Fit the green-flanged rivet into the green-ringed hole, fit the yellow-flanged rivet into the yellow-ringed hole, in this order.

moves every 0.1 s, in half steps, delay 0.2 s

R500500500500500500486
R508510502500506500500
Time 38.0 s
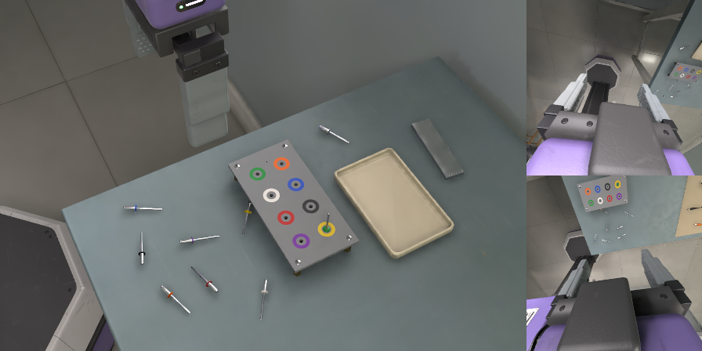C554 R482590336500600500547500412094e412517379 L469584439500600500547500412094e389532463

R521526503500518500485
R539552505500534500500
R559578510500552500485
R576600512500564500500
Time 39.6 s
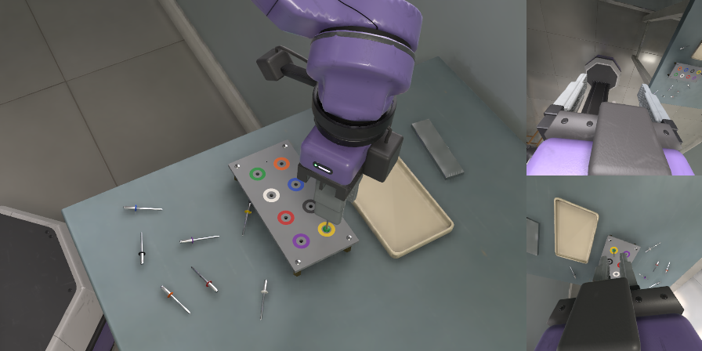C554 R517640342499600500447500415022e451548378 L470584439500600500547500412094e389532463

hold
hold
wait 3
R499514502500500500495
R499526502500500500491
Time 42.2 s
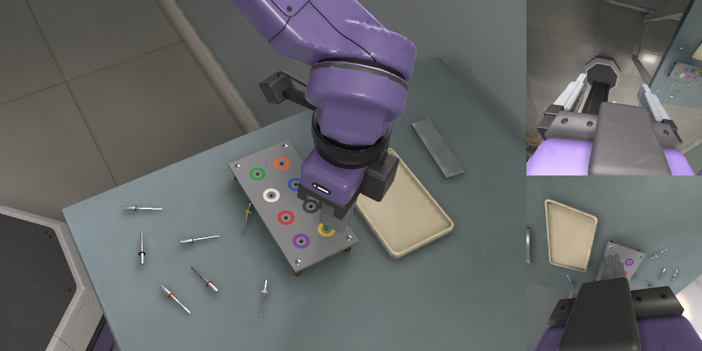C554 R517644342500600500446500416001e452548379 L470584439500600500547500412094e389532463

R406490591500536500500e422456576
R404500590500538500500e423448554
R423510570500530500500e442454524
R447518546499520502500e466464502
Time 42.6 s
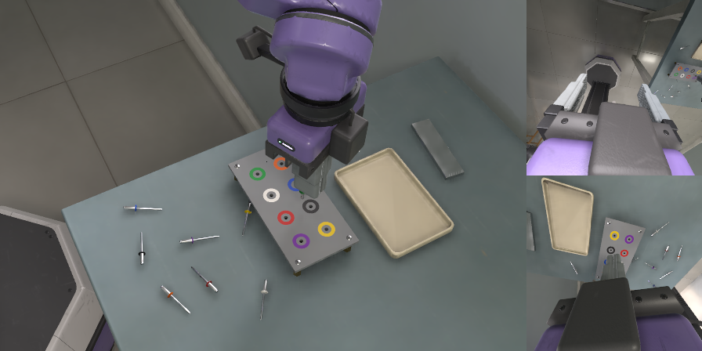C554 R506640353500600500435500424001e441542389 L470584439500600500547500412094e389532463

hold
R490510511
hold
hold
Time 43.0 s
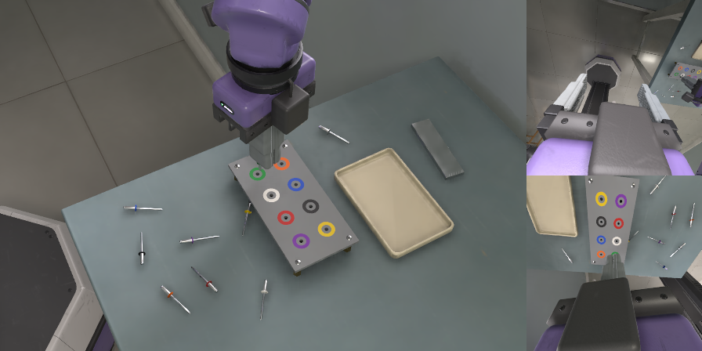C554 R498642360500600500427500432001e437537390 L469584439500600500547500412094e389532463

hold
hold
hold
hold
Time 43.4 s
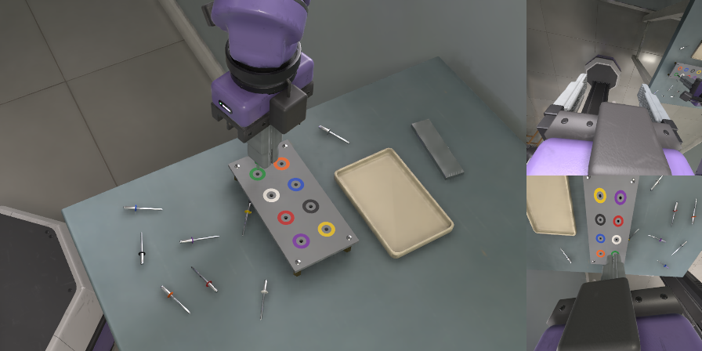C554 R498642360500600500427500432001e437537389 L469584439500600500547500412094e389532463

hold
R498504499504500502500
R498508499507500503500
R500512500508500506500
R500514500508500506500
R500512500
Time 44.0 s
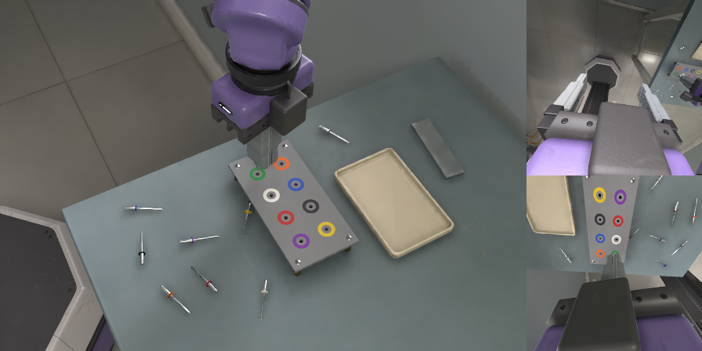C554 R498643360499600502427500432001e438537388 L469584439500600500547500412094e389532463

R500512500
R499510502
R500510500
hold
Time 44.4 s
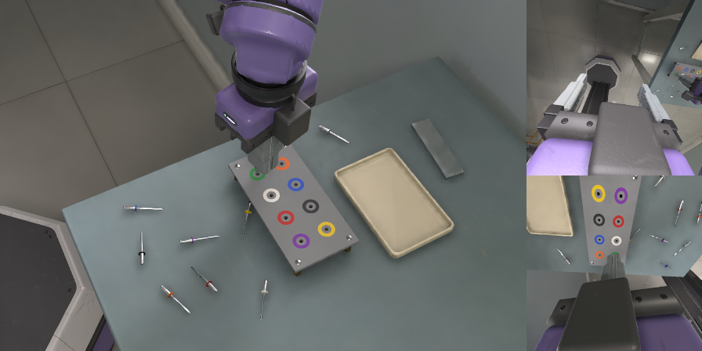C554 R498645360496600505427500432001e440538386 L470584439500600500547500412094e389532463

hold
hold
hold
hold
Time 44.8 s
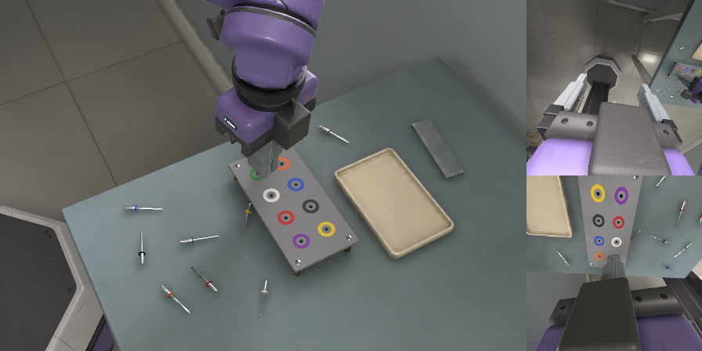C554 R498646360496600505427500432001e441538386 L470584439500600500547500412094e389532463

R499504502
R499510502
R499516502
R500516500500500500513
hold
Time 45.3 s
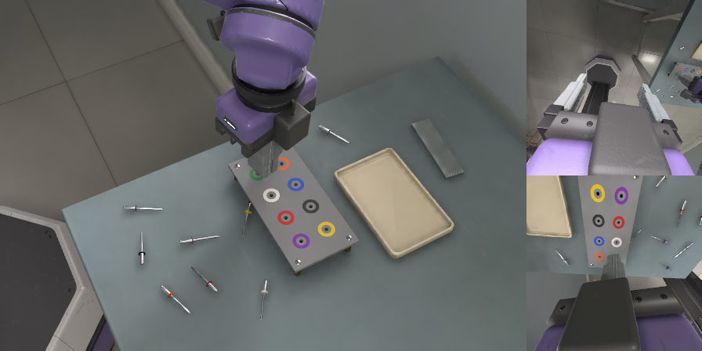C554 R498647360496600504426500432001e441539386 L469584439500600500547500412094e389532463

hold
hold
hold
hold
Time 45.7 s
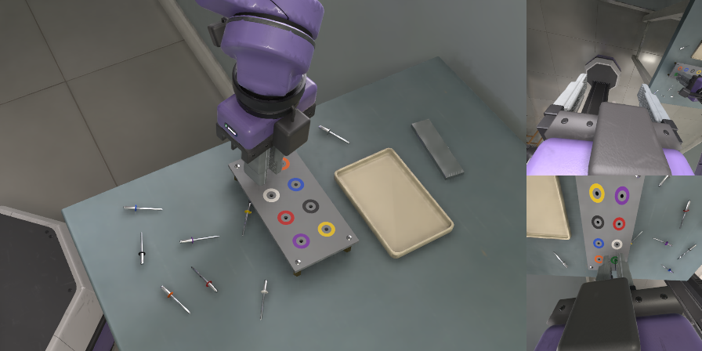C554 R498649360496600504427500432014e442540386 L469584439500600500547500412094e389532463

R498474499
R499450497500506500500
R495442487498526499500
R490454475496550498508e478484509
R484478464496570500500e488496512
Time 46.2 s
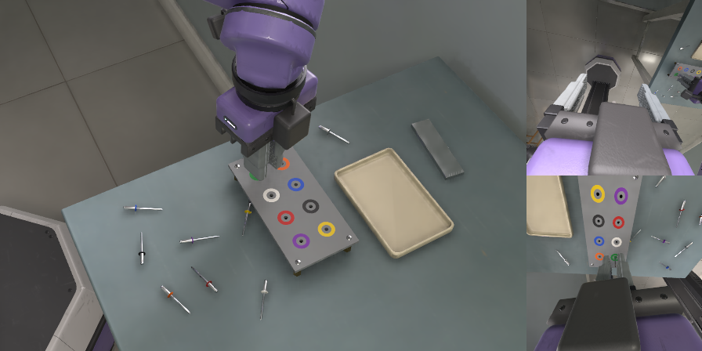C554 R498643360497600504424500435014e439537386 L470584439500600500547500412094e389532463

R484496459496580500500e497506512
R484508455496584500500e504510506
R485512453494586499500e506510505
R482512454494586499500e507512503
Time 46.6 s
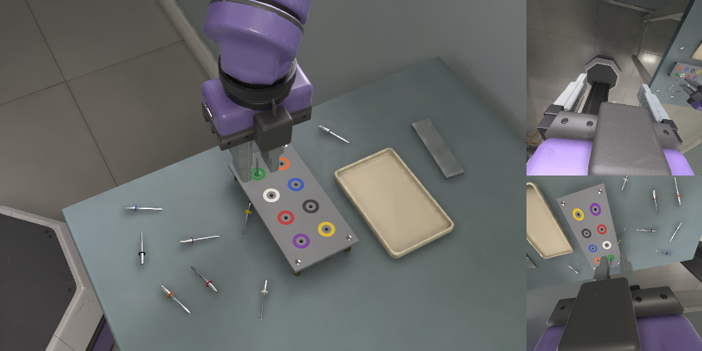C554 R495641354499600503405499469022e438537387 L469584439500600500547500412094e389532463

R482512454494586499500e509512504
R482518458496578500500e512516503
R486526465496568500500
R491536476498546499500
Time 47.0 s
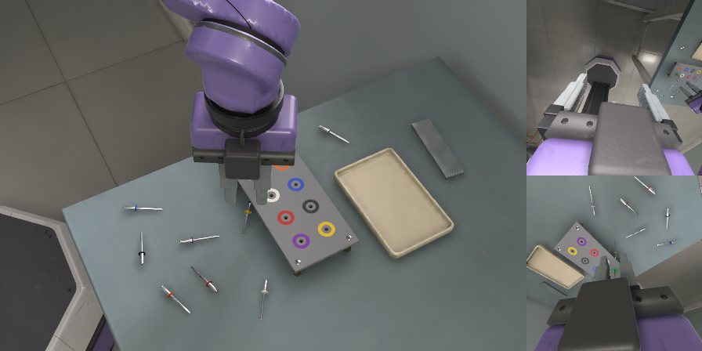C554 R493643346500600500401500516022e439539388 L469584439500600500547500412094e389532463

R495542487498526499500
R496534494
hold
hold
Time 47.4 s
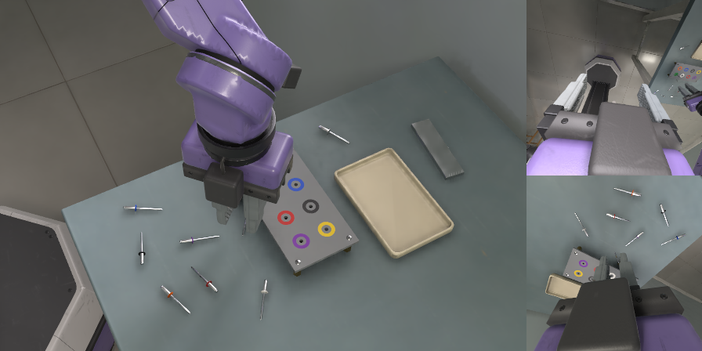C554 R492649343500600500407500536022e442542387 L470584439500600500547500412094e389532463

hold
hold
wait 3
R501508503500500500489
R501516503
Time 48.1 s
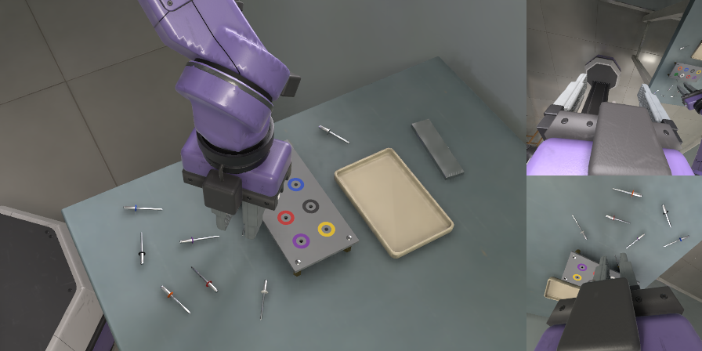C554 R491650343500600499407500536022e443542387 L470584439500600500547500412094e389532463

R499524502
R500526500
R500526500
R500526500
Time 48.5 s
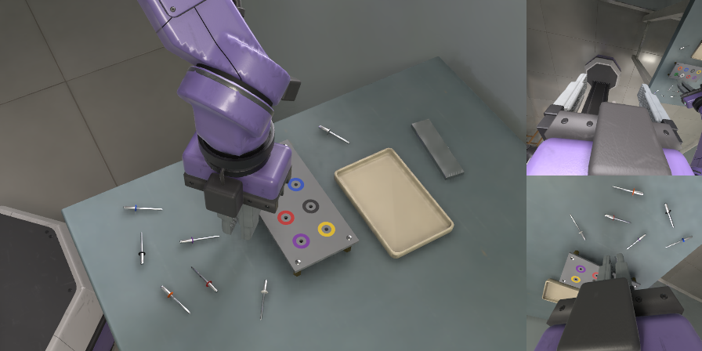C554 R491653343500600499407500536011e444543387 L470584439500600500547500412094e389532463

R500524500
R499522502
R500518500
hold
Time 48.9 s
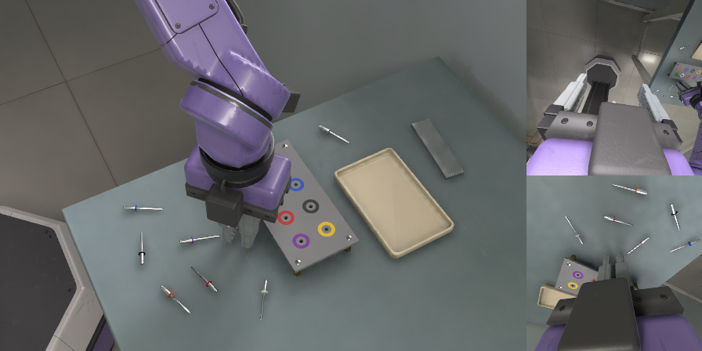C554 R491657343500600499407500536011e446545386 L469584439500600500547500412094e389532463

hold
hold
R500500500500500500489
hold
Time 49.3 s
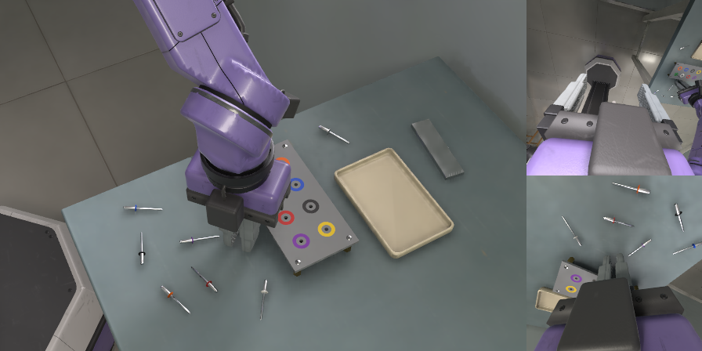C554 R492658343500600499407500536011e447546386 L469584439500600500547500412094e389532463

hold
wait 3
R499488493e498500504
R499472484
R499442484
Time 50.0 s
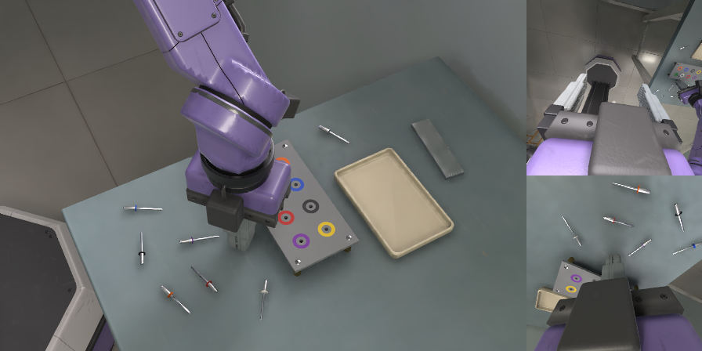C554 R492658343500600499407500536001e446546386 L469584439500600500547500412094e389532463

R498416486
R498408477500496500500
R497420463500490500500
R496472463500490500500e501490483
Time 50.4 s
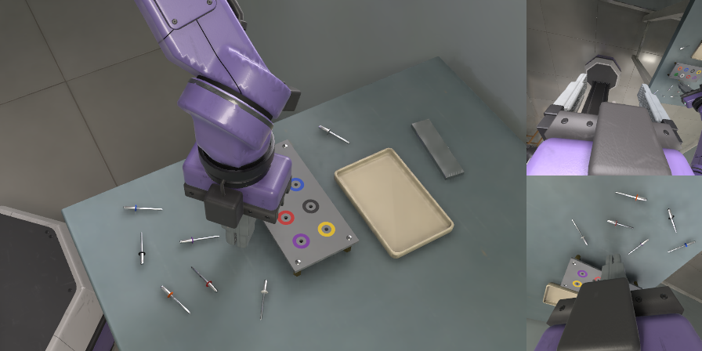C554 R492649341500600499406500535002e443541386 L470584439500600500547500412094e389532463

R498528471e523516484
R501570485499496502500e537536487
R501584494e540542486
R498574499e532536489
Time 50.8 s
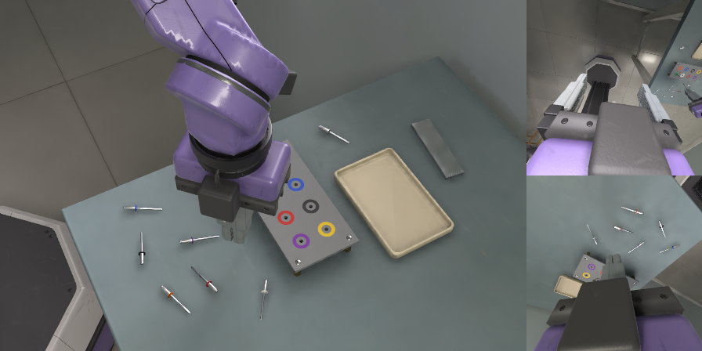C554 R491645336500600499405500531001e444541383 L469584439500600500547500412094e389532463

R498556499e524528491
R499534502e513518495
R499520502500500500515e508510497
Re503504499
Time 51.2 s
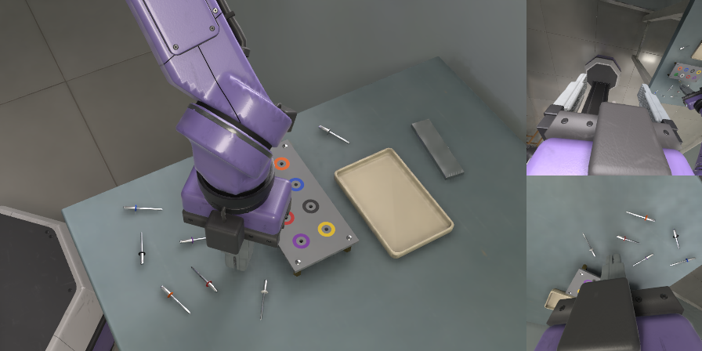C554 R491656335499600499405500530001e449546381 L469584439500600500547500412094e389532463

hold
R500500500
hold
hold
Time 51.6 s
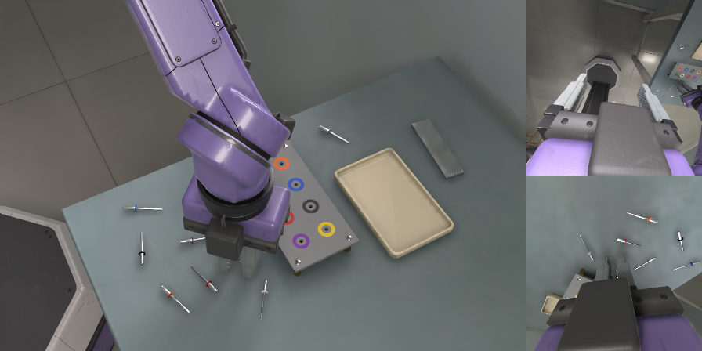C554 R491658335499600499405500530016e449546381 L469584439500600500547500412094e389532463

R500474500503500499500
R500450500509500495500
R499442497529500490500e485442442
R497452496552500483506e495436385
R496464494570500478500e503442335
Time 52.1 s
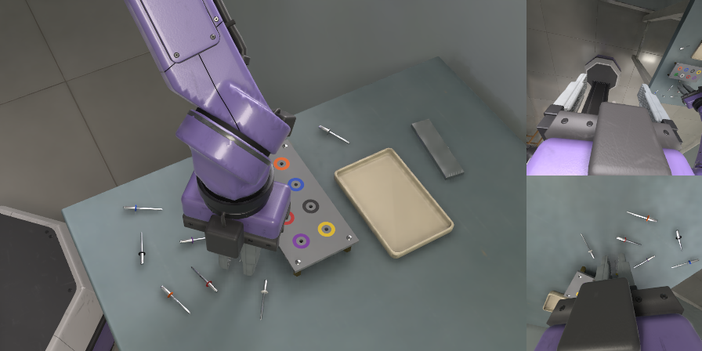C554 R491654336501600501405500530016e447542379 L470584439500600500547500412094e389532463

R499472493581500474500e501458306
R499474493584500473500
R499476493584500473500
R497480496576498474500
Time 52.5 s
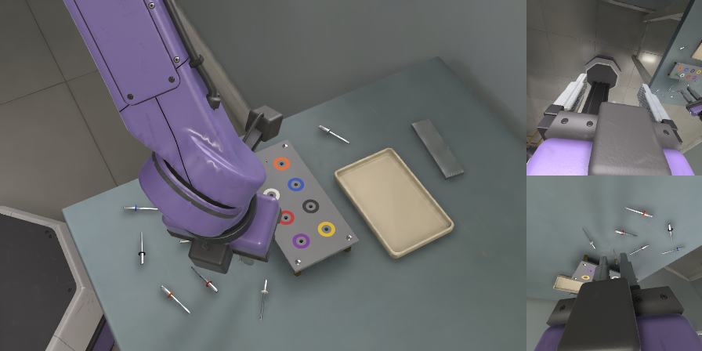C554 R491648335511592537405500530022e448534352 L469584439500600500547500412094e389532463

R499490502567500476500
R502508510545500484500
R505522518527500490500
R506522516
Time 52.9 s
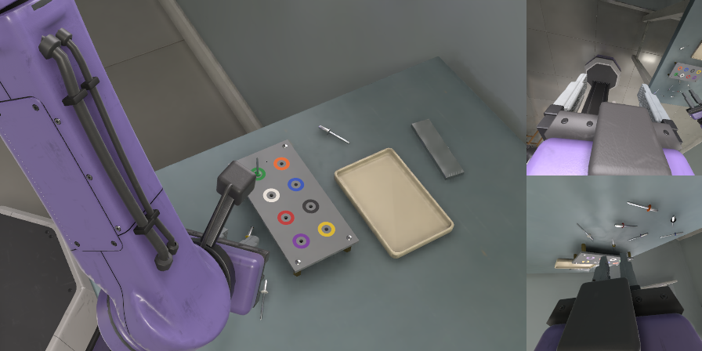C554 R491645334522568570405500530022e446539326 L469584439500600500547500412094e389532463

hold
R500506504
hold
hold
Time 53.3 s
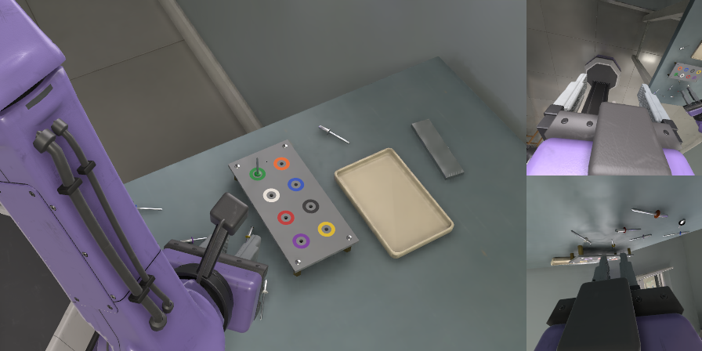C554 R492648336523561575405500530022e446542322 L470584439500600500547500412094e389532463

R500500500
hold
hold
hold
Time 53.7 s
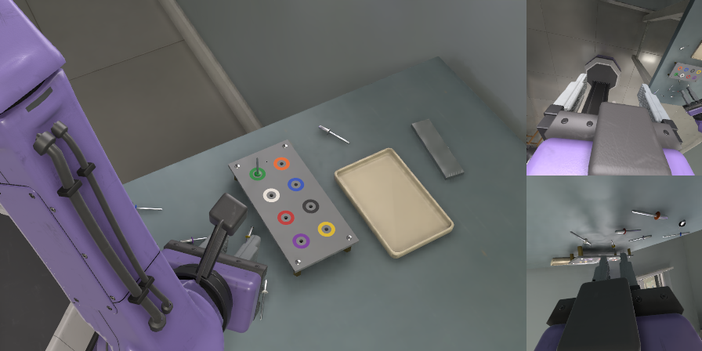C554 R491648336524562575405500530022e446542322 L470584439500600500547500412094e389532463

hold
R503514512500500500491
R509528524500502500500e514518507
R510538529
R508538526
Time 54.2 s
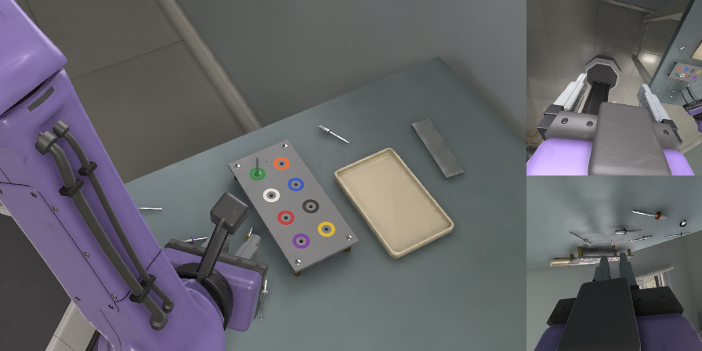C554 R492650338524561575405500530013e447543323 L469584439500600500547500412094e389532463

R506528516
R503518508
hold
R499504502
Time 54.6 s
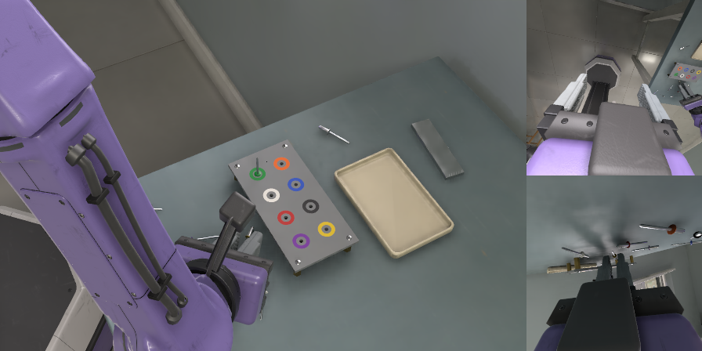C554 R493655341524561575405500531013e449546323 L470584439500600500547500412094e389532463

hold
R499502502500500500487
hold
hold
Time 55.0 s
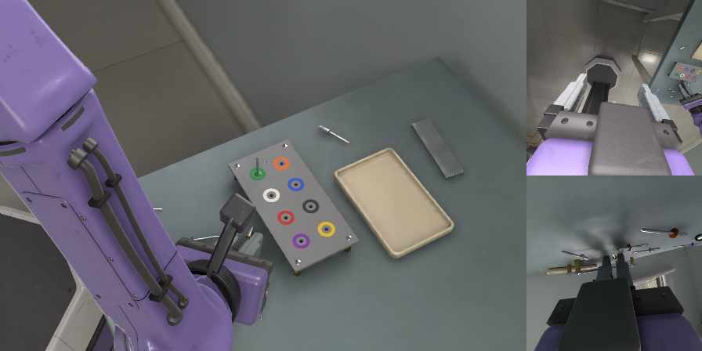C554 R493655341524561575405500530003e449547323 L469584439500600500547500412094e389532463

hold
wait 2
R498476495
R497452488496498498500
R500436487483490494500
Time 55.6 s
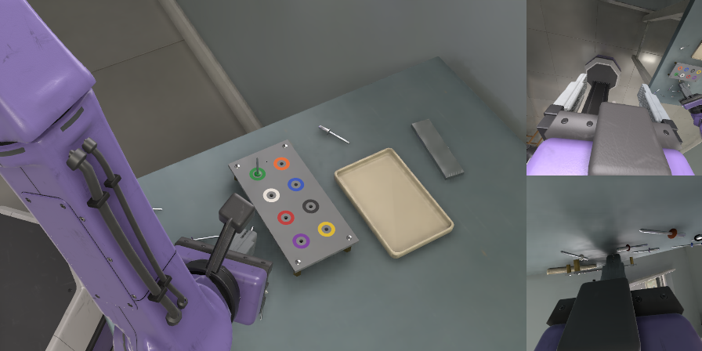C554 R493655341524561575405500531001e449546323 L469584439500600500547500412094e389532463

R505436489466480488500
R514454498450470483500e494438606
R521474503439464480500
R527490508433460477500
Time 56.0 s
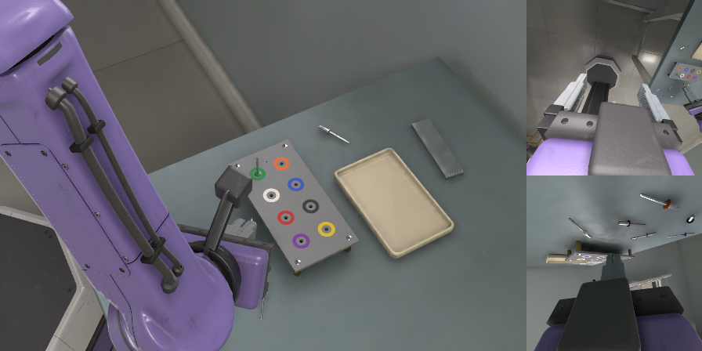C554 R493646339522570568403509522001e446537331 L469584439500600500547500412094e389532463

R527498508430458476500
R528498507428456475500
R529496505428456475500e485492639
R531492506428456475500e479500638
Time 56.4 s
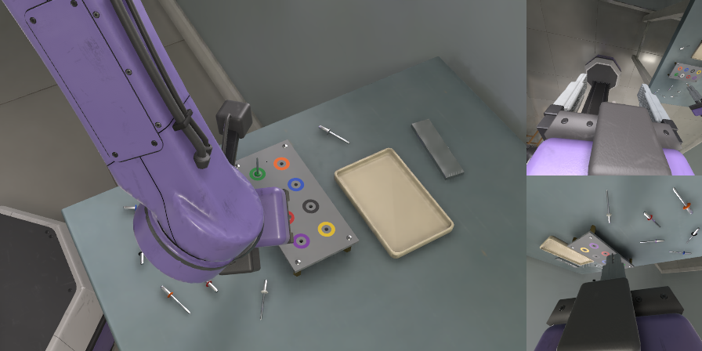C554 R498644340520588542403525494001e446531352 L470584439500600500547500412094e389532463

R532492506428458475500e473510636
R534490507428458475500e468514629
R532490506428458475500e465522621
R532488506428458475500e462518599
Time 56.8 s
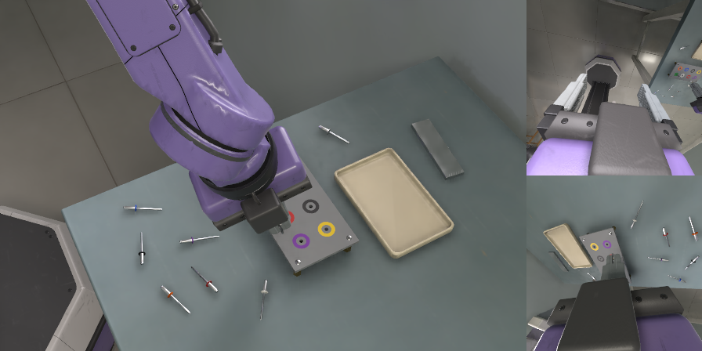C554 R503643341527596511413529461001e442532373 L470584439500600500547500412094e389532463

R532486506430458476500e465506565
R534484507430458476500e470494535
R534486507432460476500e483476485
R532490506437464479500e502464435
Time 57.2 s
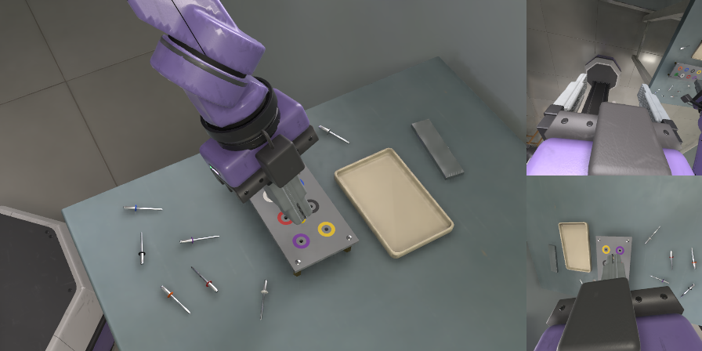C554 R508641342541590483429520432001e436533385 L469584439500600500547500412094e389532463

R527496508447470481500
R521508508462478486500
R514520507478486490500
R509522504
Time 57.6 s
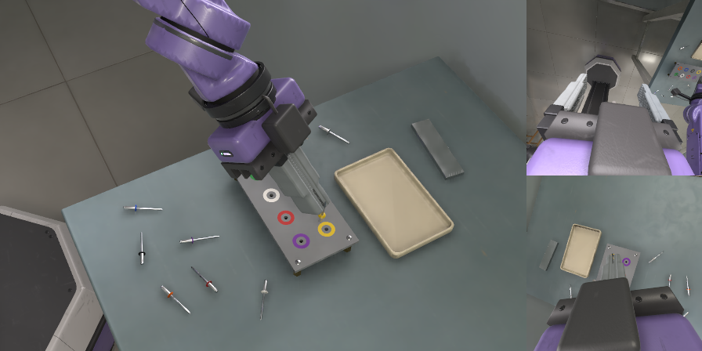C554 R512641343554577466444503417001e437529377 L469584439500600500547500412094e389532463

hold
hold
hold
R498500499
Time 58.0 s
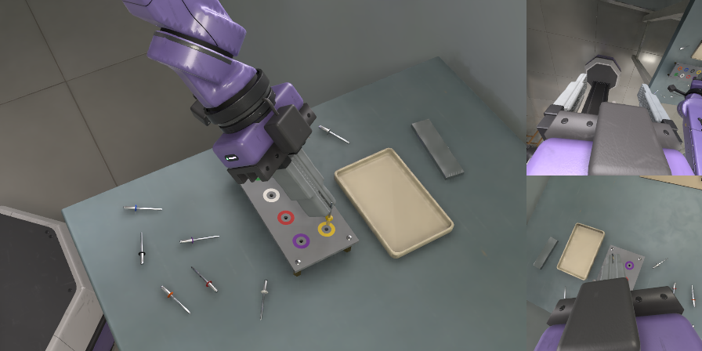C554 R514644344557574464446500416001e440531374 L470584439500600500547500412094e389532463

hold
hold
hold
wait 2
R499506502498500499500
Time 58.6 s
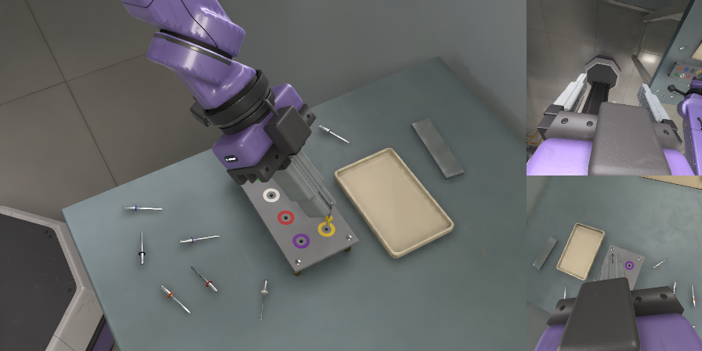C554 R514644344557574464446500416001e440531374 L469584439500600500547500412094e389532463

R498512504
R498516504
R498516504
R499514502
R499510502
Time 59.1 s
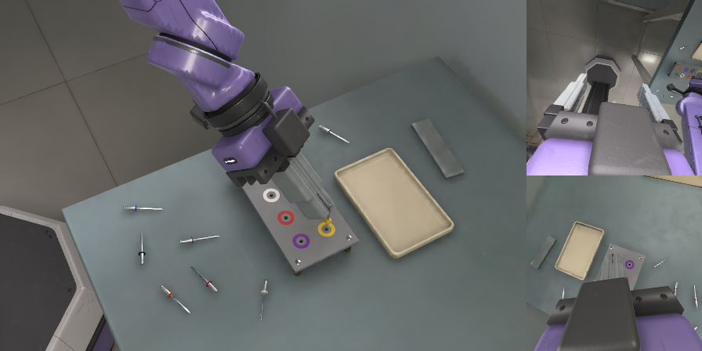C554 R513646344557573463446500416001e442532374 L470584439500600500547500412094e389532463

R500506500
hold
hold
hold
